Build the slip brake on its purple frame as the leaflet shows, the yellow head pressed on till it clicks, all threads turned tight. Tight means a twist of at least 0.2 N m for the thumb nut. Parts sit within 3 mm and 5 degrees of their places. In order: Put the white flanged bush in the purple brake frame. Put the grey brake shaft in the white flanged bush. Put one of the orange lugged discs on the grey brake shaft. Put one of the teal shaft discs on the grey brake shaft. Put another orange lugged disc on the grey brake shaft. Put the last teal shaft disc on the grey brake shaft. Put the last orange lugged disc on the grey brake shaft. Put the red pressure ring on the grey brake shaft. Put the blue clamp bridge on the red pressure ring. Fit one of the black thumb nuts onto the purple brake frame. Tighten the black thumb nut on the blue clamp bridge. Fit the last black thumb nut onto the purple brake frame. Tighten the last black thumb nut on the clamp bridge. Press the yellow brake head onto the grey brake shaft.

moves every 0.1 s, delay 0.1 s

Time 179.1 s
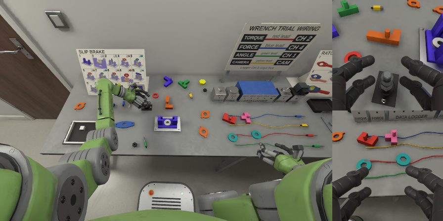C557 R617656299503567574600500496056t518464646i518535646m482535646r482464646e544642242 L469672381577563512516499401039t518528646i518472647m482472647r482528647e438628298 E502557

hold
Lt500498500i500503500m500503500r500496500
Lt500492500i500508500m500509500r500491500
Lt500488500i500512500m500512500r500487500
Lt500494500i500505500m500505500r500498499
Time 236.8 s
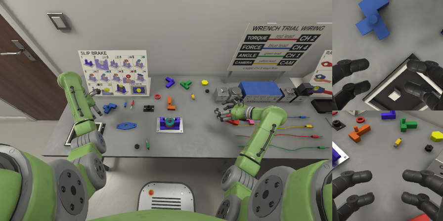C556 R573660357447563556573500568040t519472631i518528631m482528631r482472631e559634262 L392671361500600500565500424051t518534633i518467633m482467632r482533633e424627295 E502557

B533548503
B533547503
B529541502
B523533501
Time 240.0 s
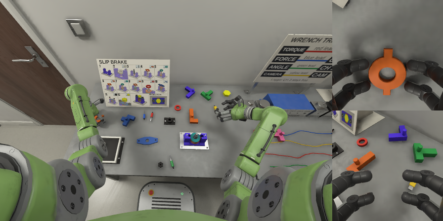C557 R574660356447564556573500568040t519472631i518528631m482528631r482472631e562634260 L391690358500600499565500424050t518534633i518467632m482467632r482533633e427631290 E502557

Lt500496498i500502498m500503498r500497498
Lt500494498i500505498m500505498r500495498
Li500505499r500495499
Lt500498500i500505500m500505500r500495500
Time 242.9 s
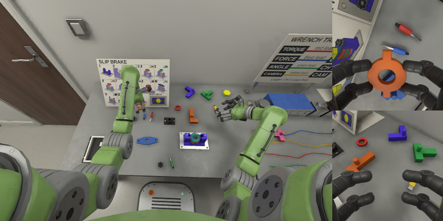C557 R574659356448564556573500568040t519472631i518528631m482528631r482472631e561634260 L462668367499600499535499406040t518527631i518471630m482471630r482528629e453628293 E502557

L562493494501506499500e525494503
L561493489501506499500e525495500
L560493484500507499500e525496497
L559493479500507499500e524497495
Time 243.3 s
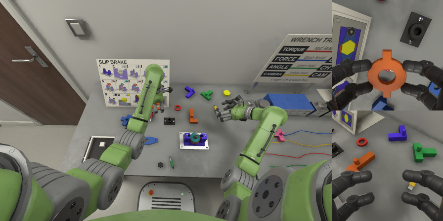C557 R574660356447564556573500568040t519472631i518528631m482528631r482472631e561634260 L489666364499600500526500403040t518527631i518471630m482471630r482528629e464626294 E502557

L557493474500507499500m500506498r500497500
L554494470500507499500
L551494465500507499500
L549494461500507499500
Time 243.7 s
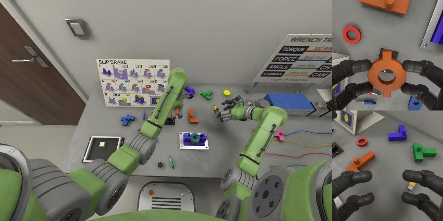C557 R574660356447564556573500568040t519472631i518528631m482528631r482472631e561634260 L514663352500600500516500401040t518527631i518471630m482471630r482528630e474624290 E502557

L545494457499508499500
L540495454499508500500
L532496454500507500500
L523499457500507499500
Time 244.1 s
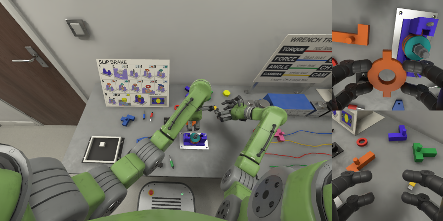C557 R574660356447564556573500568040t519472631i518528631m482528631r482472631e561634260 L533661334499600500504500400040t518527631i518471630m482471630r482528630e481623282 E502557

L513502467499505499500
L506504478499503499500
L502503489499502500500
L499502496
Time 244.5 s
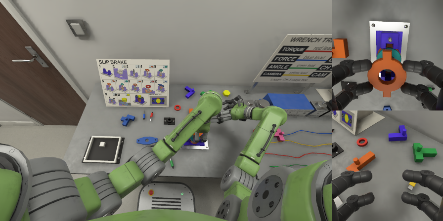C557 R574660357447564556573500568040t519472631i518528631m482528631r482472631e561634261 L538662321500600500498500400040t518527631i518471630m482471630r482528630e482624275 E502557

hold
Le496488497
hold
L499499499
Le496487497
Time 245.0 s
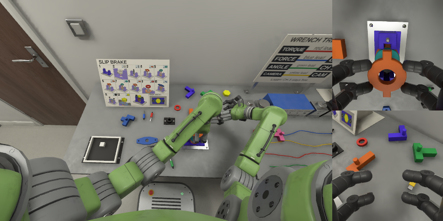C557 R574660356447564556573500568040t519472631i518528631m482528631r482472631e561634261 L538663321500600499497499400040t518527631i518471630m482471630r482528630e482624274 E502557

Le496487497
L498499499
hold
L499499499
hold
L500501499501501500500
L500504499503502500500
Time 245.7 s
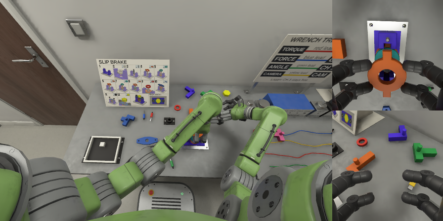C557 R574660356447564556573500568040t519472631i518528631m482528631r482472631e561634261 L538662321500600499497499400040t518527631i518471630m482471630r482528630e482624274 E502557

L500509499503502501500
L500513499
L499515499
L499515499
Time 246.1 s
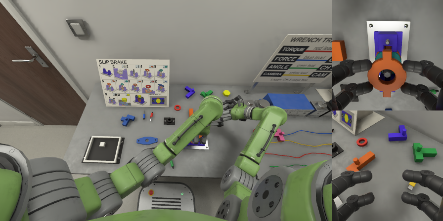C557 R574660357447564556573500568040t519472631i518528631m482528631r482472631e561634261 L538666321499600502495502400040t518527631i518471630m482471630r482528630e482627273 E502557

L499514500
L499514499
L499513499
L499510499
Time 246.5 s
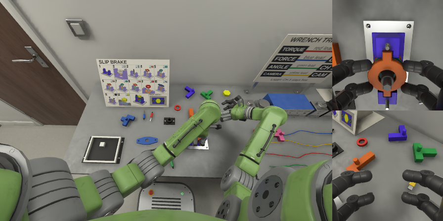C557 R574660357447564556573500568040t519472631i518528631m482528631r482472631e561634261 L539673321499600502495502400039t518527630i518471630m482471630r482528630e481630273 E502557

L499506499t500498500i500502500m500503499r500498500
Lt500500501i500500501m500500501r500499500
L500504499t500501500i500499500m500499500r500501500
Lt500502499i500498499m500498500r500502500
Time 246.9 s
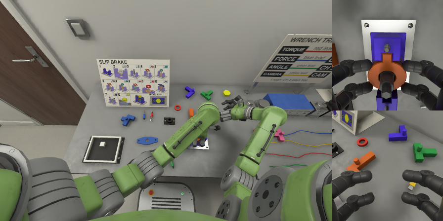C557 R574660357447564556573500568040t519472631i518528631m482528631r482472631e561634261 L539675322499600503495502400040t518527631i518471630m482471630r482528630e481631273 E502557

Lt500503500i500498500m500497501r500502500
Lt500503501i500497502m500497503r500503501
Lt500503502m500497504r500503502
Li500499501
